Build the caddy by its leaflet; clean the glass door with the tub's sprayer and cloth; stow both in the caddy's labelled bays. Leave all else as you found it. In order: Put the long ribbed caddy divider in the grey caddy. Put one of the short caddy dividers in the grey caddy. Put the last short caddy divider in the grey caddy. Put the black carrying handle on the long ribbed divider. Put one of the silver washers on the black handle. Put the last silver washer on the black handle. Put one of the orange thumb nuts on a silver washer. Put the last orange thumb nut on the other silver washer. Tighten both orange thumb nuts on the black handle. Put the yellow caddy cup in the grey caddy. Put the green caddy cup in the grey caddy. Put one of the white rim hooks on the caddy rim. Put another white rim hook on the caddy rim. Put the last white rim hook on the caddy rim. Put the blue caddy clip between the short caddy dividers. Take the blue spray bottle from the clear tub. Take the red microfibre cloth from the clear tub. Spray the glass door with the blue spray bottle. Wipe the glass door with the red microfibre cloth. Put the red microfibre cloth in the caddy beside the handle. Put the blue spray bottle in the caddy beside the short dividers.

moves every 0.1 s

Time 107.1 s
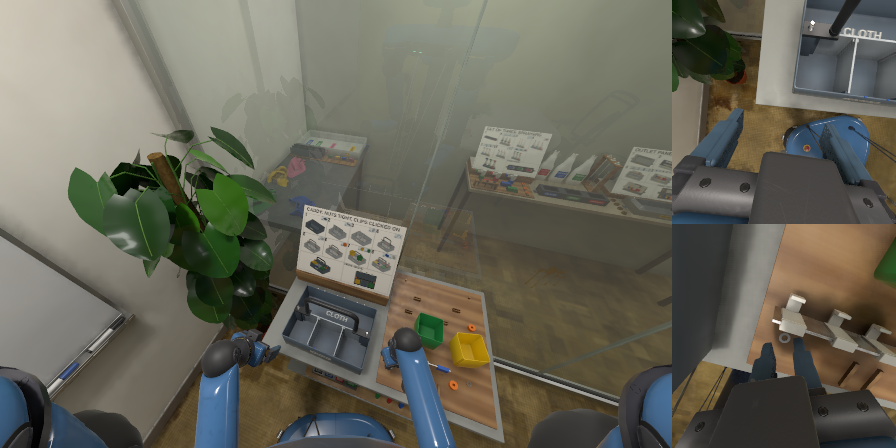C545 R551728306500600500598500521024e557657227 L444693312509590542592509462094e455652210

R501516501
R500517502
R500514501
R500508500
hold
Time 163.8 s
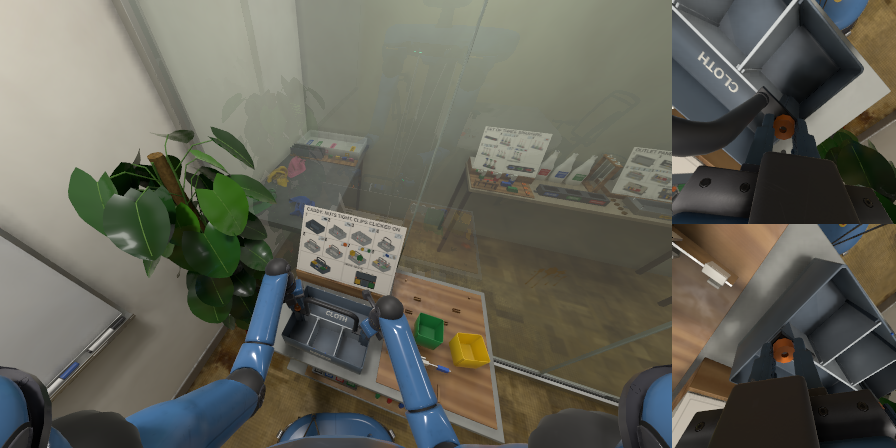C545 R528711326484598508415490449025e556659244 L464711349516598493403514479025e450654274

hold
hold
R499500499499500501510 L500500500500500498510
L501500500500500499509
hold
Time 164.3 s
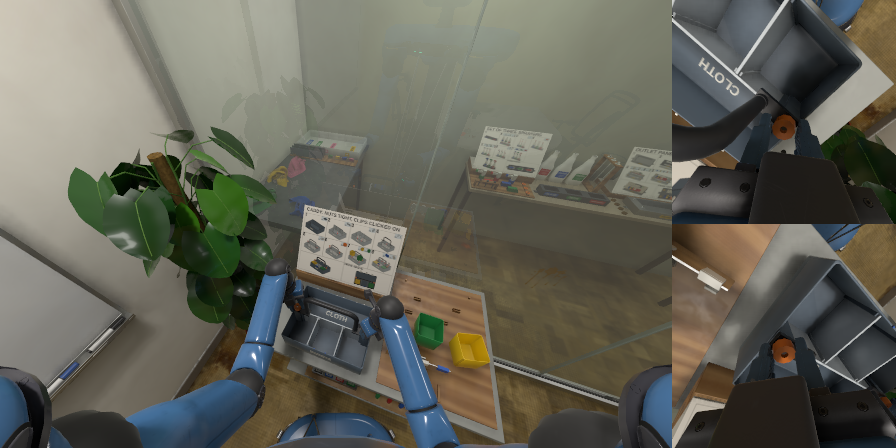C545 R528711326483598507414489451035e556659244 L465711349517598493403515481035e450654273

hold
hold
hold
R500500500500498500500 L500500500500498499500
R500500500503480499500 L500500500497480501500
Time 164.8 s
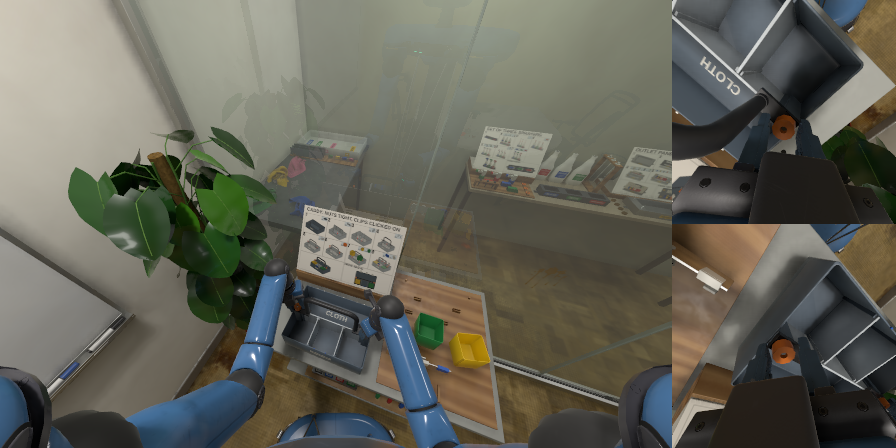C545 R528711326482598506416489446035e556659244 L465711349518598494404516476034e450654273

R500500500507458497500 L500500500492458503500
R500499500510446497500 L500500499490446504500
R500499500510443497500 L500499500490444504500
R501500500510443496500 L500499500490443504500
R500500500511443496500 L500500500490443504500
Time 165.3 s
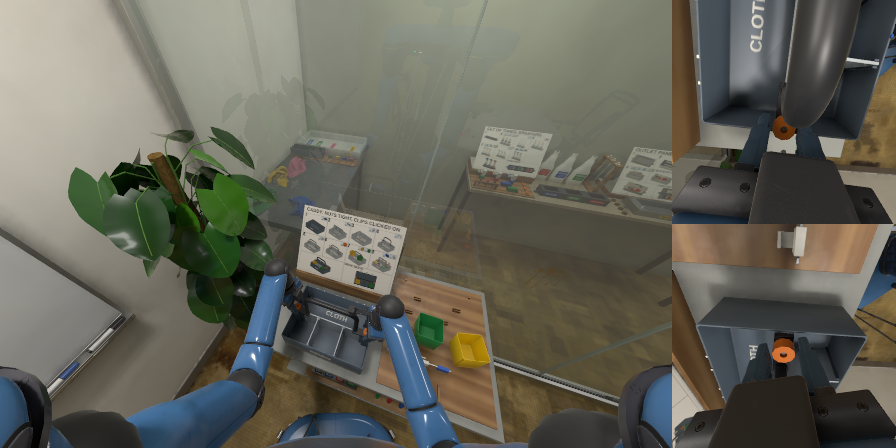C545 R528711326482598506503507400035e556659244 L465711349518598494471499404034e450654273

R500500500511443497500 L500500499490443504500
R500500500510443496500 L500500500490443503500
R500500500510443496500 L500500500489443503500
R500499500510443496500 L500500500489443504500
R500500500510443496500 L500499500490443504500
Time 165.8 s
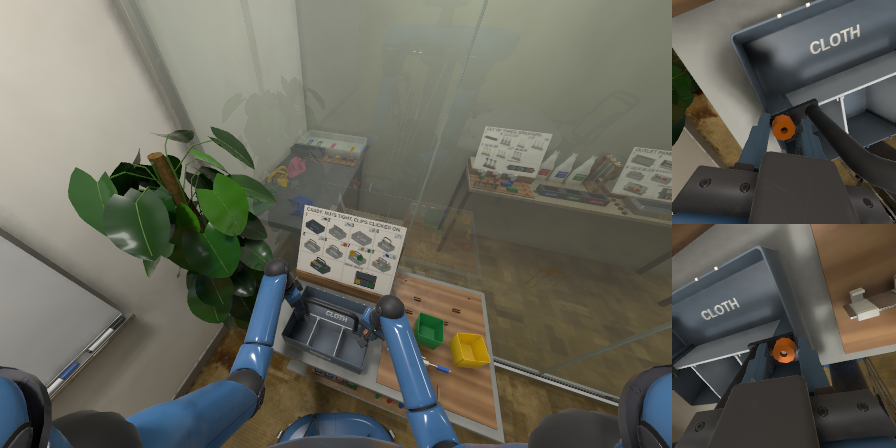C545 R528711326482598506589519458035e556659244 L465711349518598494571483432034e450654273

R500500500510443496500 L500499500490443504500
R500500500510443496500 L500500500489443504500
R500499500510443497500 L500500500489443503500
R500499500510443497500 L500500499490443503500
R500500500511443496500 L500500499490443504500
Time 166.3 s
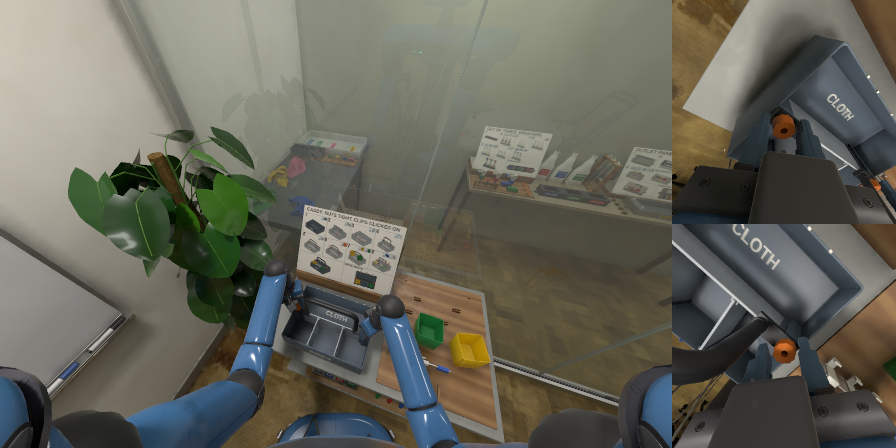C545 R528711326482598506577510563035e556659244 L464711349518598494593485535034e450654273

R500500500511443496500 L500499500490443504500
R500500499510443496500 L500499500490444504500
R500500500510443496500 L500500500489443504500
R500500500510444496500 L500500500489443504500
R500499500510444496500 L500500500490443504500
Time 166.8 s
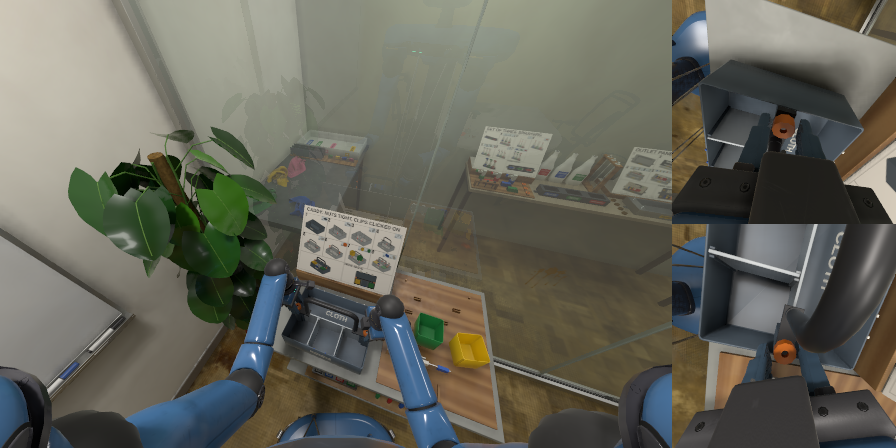C545 R528711326483598506481491598035e556659244 L464711349518598493512505599034e450654273

R500499500510443496500 L500500500490443504500
R500500500511443497500 L500500500490444504500
R500500499511443497500 L500499500490443504500
R500500499510443496500 L500499500490443504500
R500500500510445496500 L500500499490445503500
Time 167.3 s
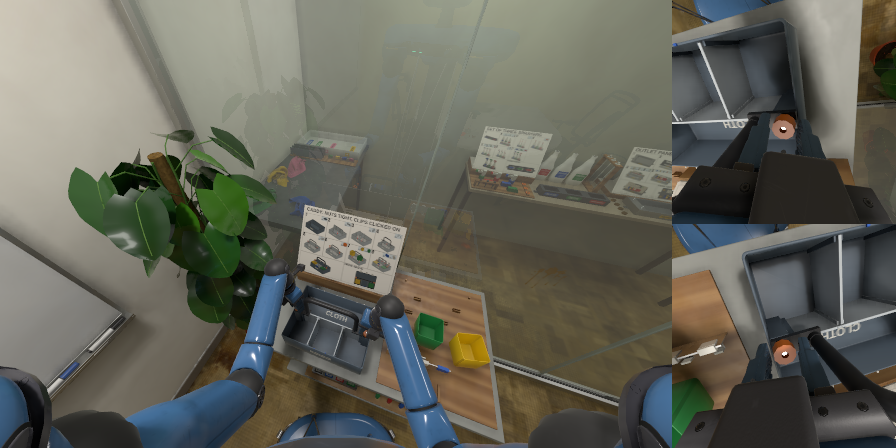C545 R528711326482598506405481526035e556659244 L465711349518598493419519555034e450654273

R500500500507463498500 L500500500494463502500
R500500500503485499500 L500500500498485501500
hold
hold
R500499500500501500465 L500500500500501500466
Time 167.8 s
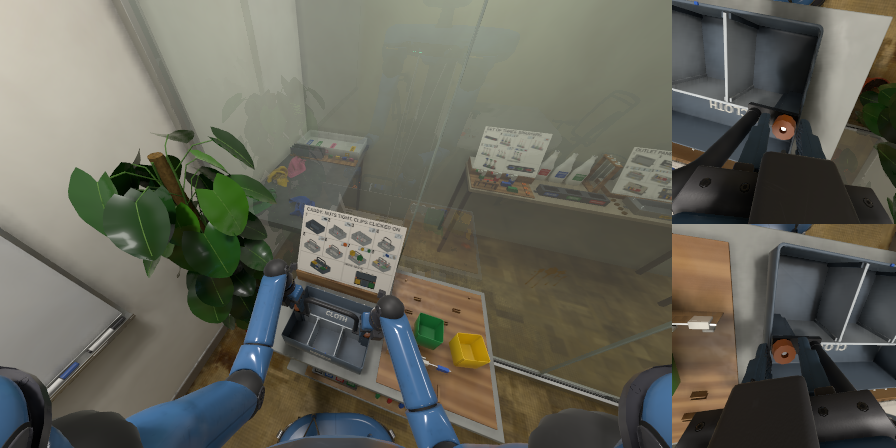C545 R528711326482598507402482502035e556659244 L465711349518598494408519534034e450654273

hold
L500499500
hold
hold
hold
R499500500499501501500 L500499500500501500500
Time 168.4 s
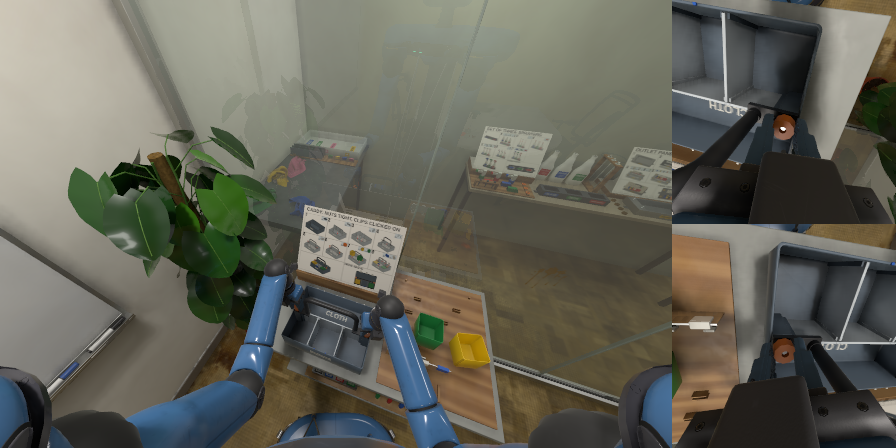C545 R528711326483598507402483503026e556659244 L464711349518598494408519535026e450654273

R500500500496519502500 L500499500503519498500
R500500499493542504500 L500499499507542497500
R500500499491554505500 L500500499509554496500
R500500499489557505500 L500500499510557495500
R500500499489557505500 L500500499510557495500
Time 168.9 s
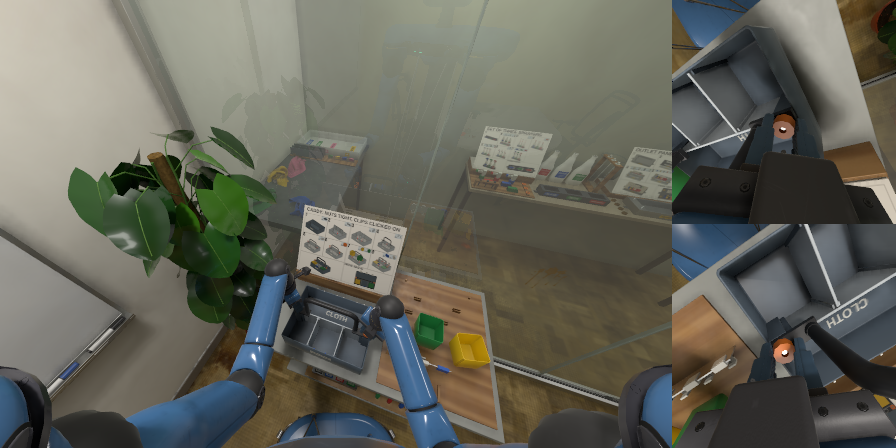C545 R529711326483598506431483571026e556659244 L464711349517598494458513590025e450654273

R500500500490557504500 L500500500510557496500
R500500500490557504500 L500500500510557496500
R500501500490557504500 L500500500510557496500
R500501500490557504500 L500500500510557496500
R500501499489557504500 L500500500511557496500
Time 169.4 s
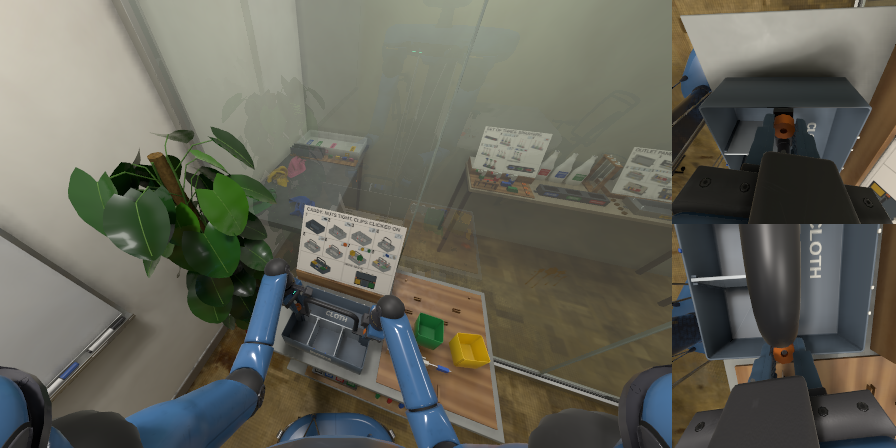C545 R528711326482598507532499595025e556659244 L464711349517598492560496580024e450654274

R500500499489557504500 L500499500512557495500
R500500499489557504500 L500499500512557495500
R500499499488557505500 L500500500511557495500
R500500499488557506500 L500500500511557494500
R500500499489557506500 L501500500510557494500
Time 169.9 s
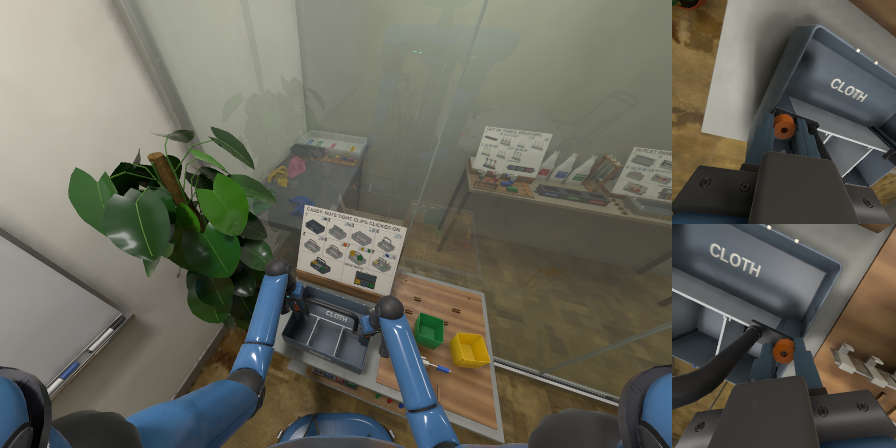C545 R529711326483598507598515515025e556659244 L464711349517598493597482482025e450654273

R500500499489557505500 L501500500510557495500
R499500499489557505500 L501500500510557495500
R499500499490557506500 L501500500510557495500
R499500500490557506500 L501500500510557495500
R499500500490557505500 L501500500510557495500
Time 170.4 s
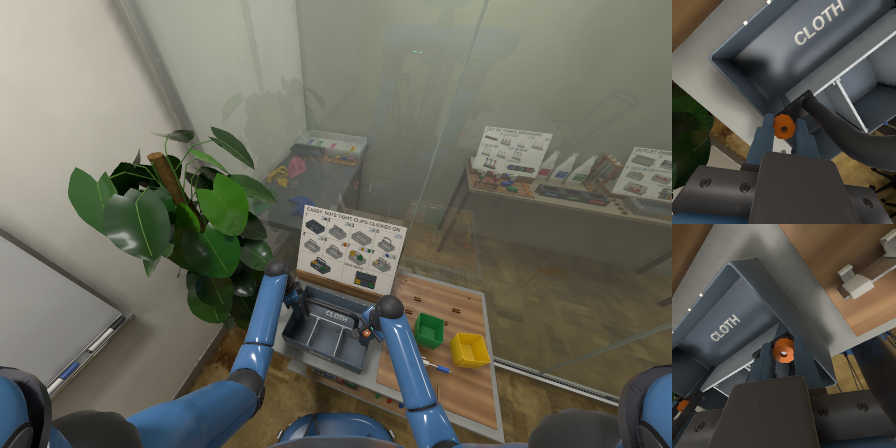C545 R529711326483598506556515418025e556659244 L464711349517598494527489404025e450654273

R499500500490557505500 L501500500510557495500
R500501500490557504500 L501501500510557496500
R500501500490557504500 L501501500510557496500
R500501499490557504500 L501500500511557495500
R500500499490557504500 L501500500512557495500
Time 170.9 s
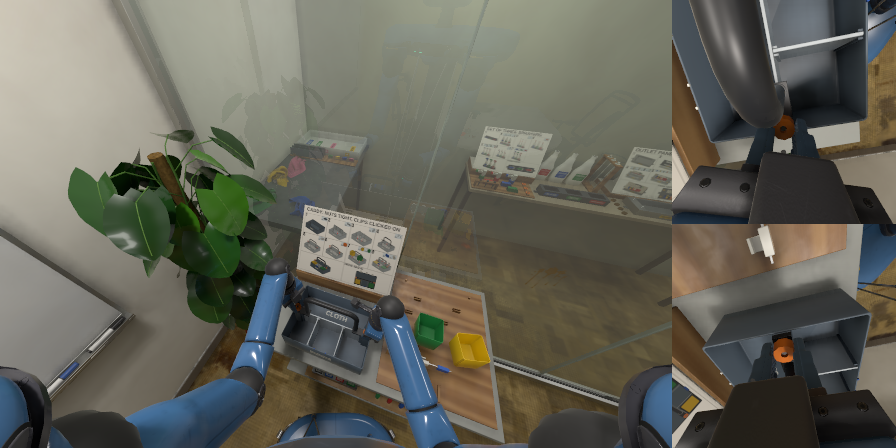C545 R529711326483598507452498412025e556659243 L464711349517598492428507431024e450654274

R500500499489555504500 L501500500512556495500
R500500499491537504500 L501500500508538496500
R500500499496515503500
L501500500501502498500
hold
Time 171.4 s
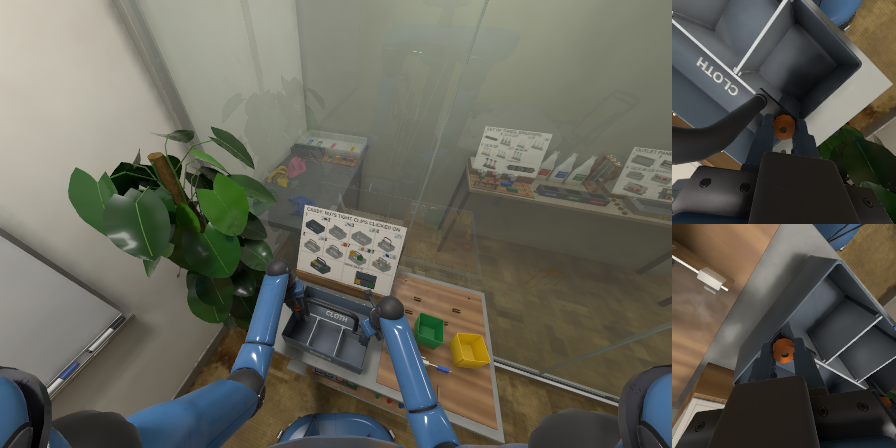C545 R529711326483598508414489451025e556659244 L465711349516598493403514481025e450654273

R499500499499500501510 L501500500501500498510
L501500500501500498509
hold
hold
L501500500500500498500
hold
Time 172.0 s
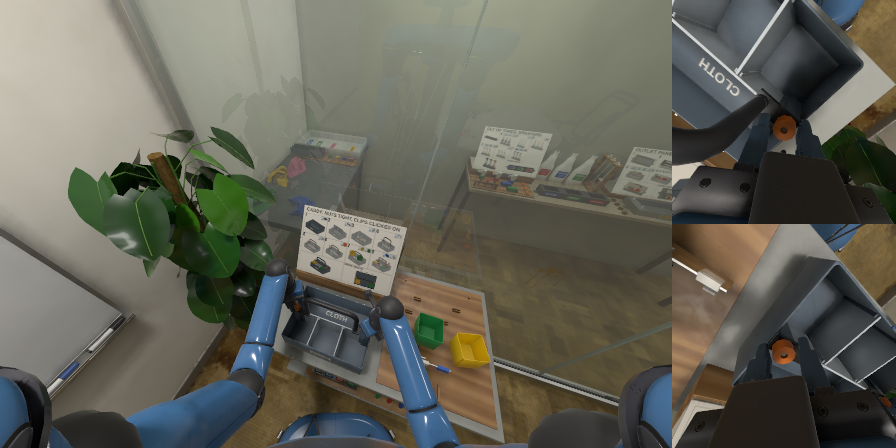C545 R528711326483598507414488451035e556659244 L465711349517598493403516481034e450654273

hold
hold
R500499500500498500500 L500500500500499500500
R500499500503481499500 L500500500497481501500
R500500500507458497500 L500500499492458503500
R500500500510446496500 L500499499490446504500
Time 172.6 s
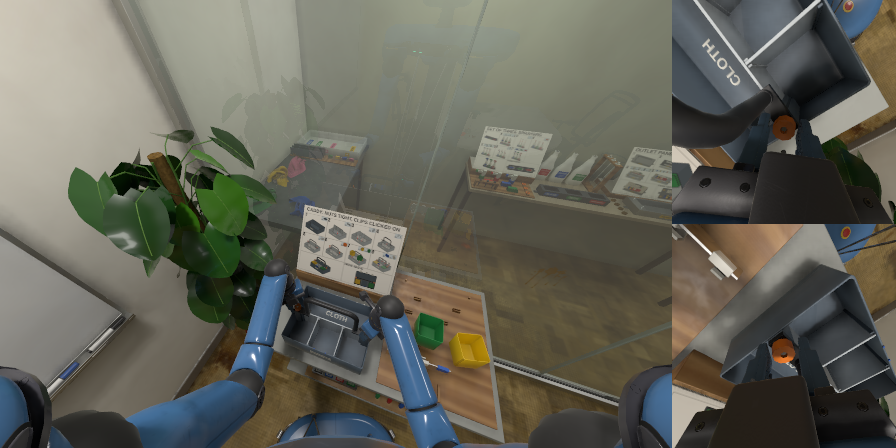C545 R528711326482598506433493426035e556659244 L465711349518598493414512451034e450654273

R500500500510444497500 L500499500490443504500
R500500500510443497500 L500500500490443504500
R500500500511443496500 L500500500490443504500
R500499500511443496500 L500500500490443504500
R500499500510443496500 L500500500490443504500
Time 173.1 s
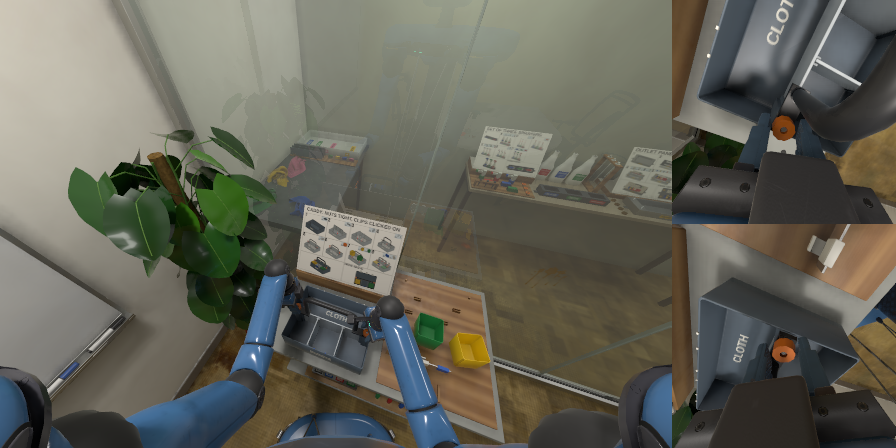C545 R528711326482598507534513407035e556659244 L465711349518598494503493400034e450654273

R500500500510443496500 L500500500490443504500
R500500500510443496500 L500499500490443503500
R500500500510443496500 L500499500490443503500
R500500500510443496500 L500500500489444504500
R500500500510443496500 L500500500489444504500
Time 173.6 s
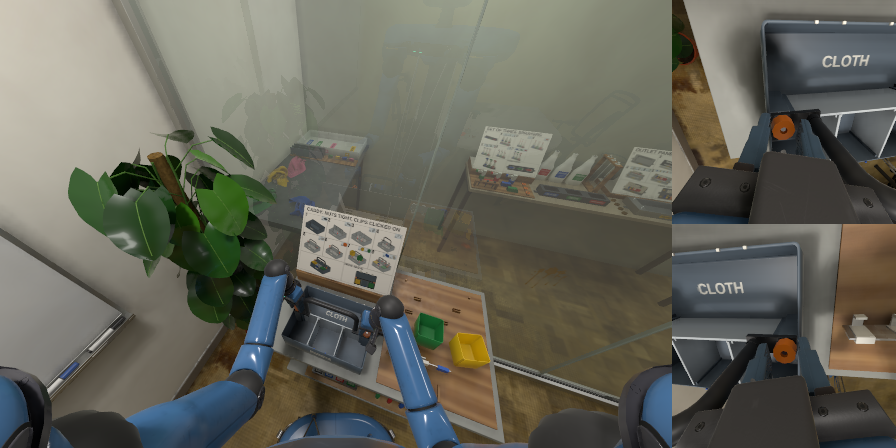C545 R528711326482598506598518490035e556659244 L465711349518598493589481459034e450654273

R500499500510444497500 L500500500490443504500
R500499500510444497500 L500500499490443504500
R501500499510443496500 L500500499490443503500
R501500499511443496500 L500499500490443503500
R500500500511443496500 L500499500490443504500
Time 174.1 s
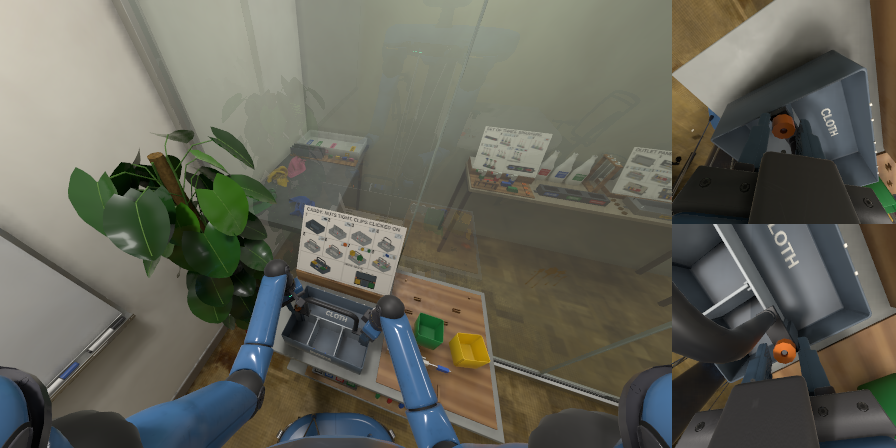C545 R528711326482598506554504584035e556659244 L465711349518598494577490563034e450654273

R500500500510443496500 L500500500490443504500
R500500500510443496500 L500500500490443504500
R500500500510443496500 L500500500489443504500
R500500500510443496500 L500500500490443503500
R500499500511443497500 L500500500490443504500
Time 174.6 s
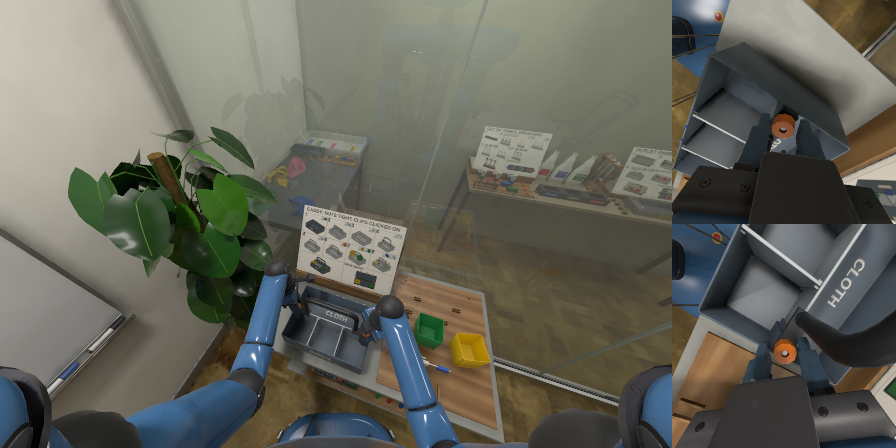C545 R528711326482598506450486586035e556659244 L465711349518598494480510597034e450654273

R500499500511444497500 L500499499490444504500
R500500500510444496500 L500499500490444504500
R500500500510445496500 L500500500490444503500
R500500500507462498500 L500500500493462502500
R500500500503485499500 L500500499497486501500
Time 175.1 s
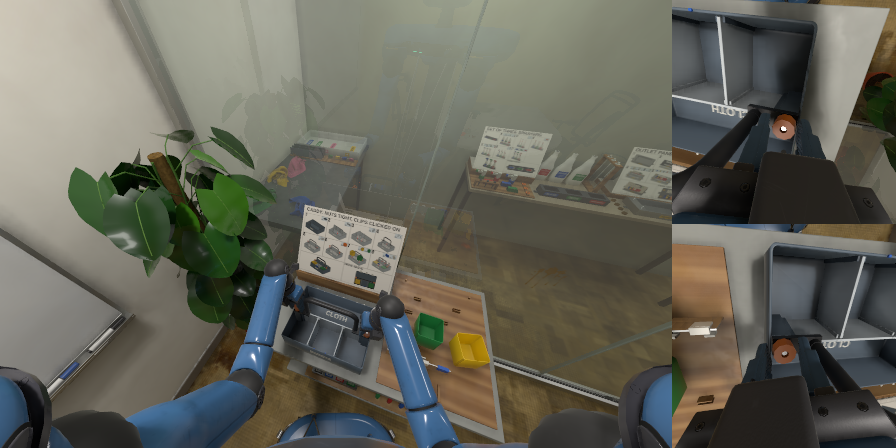C545 R528711326482598506402482505035e556659244 L465711349518598493409519536034e450654273

hold
R500499499
R500499499500500500465 L500499500500500500466
hold
hold
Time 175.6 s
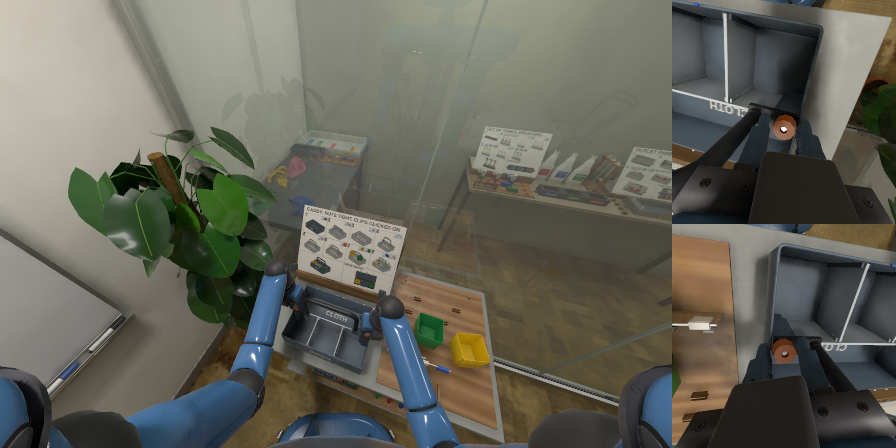C545 R528711326482598506402482502027e556659244 L465711349518598493408519534034e450654273

hold
hold
hold
R499500500500502501500 L501500500501502500500
R499500500496520502500 L501500500504519498500
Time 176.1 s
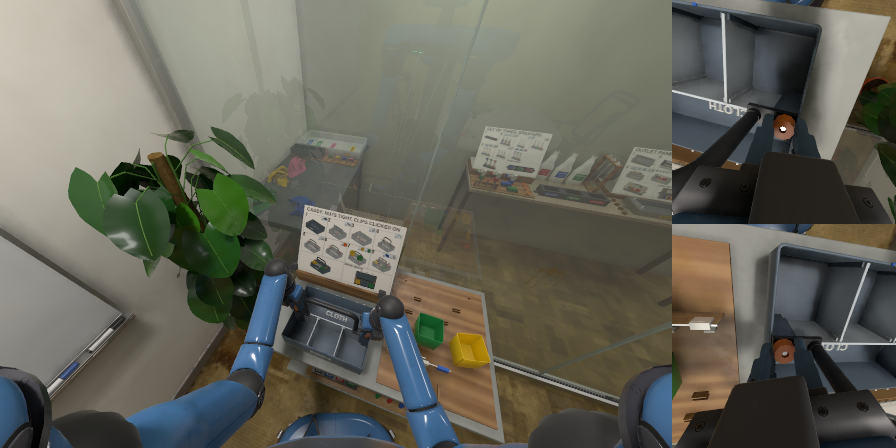C545 R529711326483598507402483504026e556659244 L464711349517598494408518535026e450654273

R499500500492542503500 L501500500507542497500
R499500500490554505500 L500500500509554496500
R500500500490557506500 L500500500510557495500
R500500500491557505500 L501500500510557495500
R500500500490557504500 L500500500510557496500
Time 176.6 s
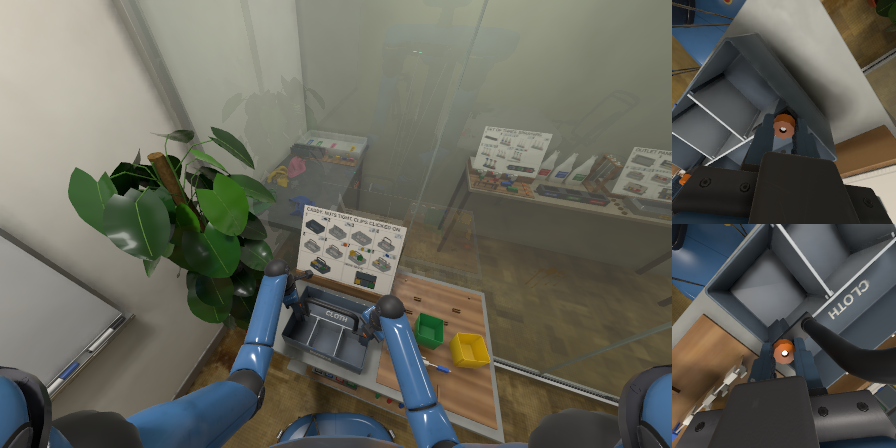C545 R528711326483598506449485585026e556659244 L465711349517598494478510597025e450654273

R500500500490557504500 L500501500510557496500
R500501500490557504500 L500501500510557496500
R500501500490557504500 L500501500510557496500
R500501499489557504500 L500500500511557496500
R500500499489557504500 L500500500512557495500
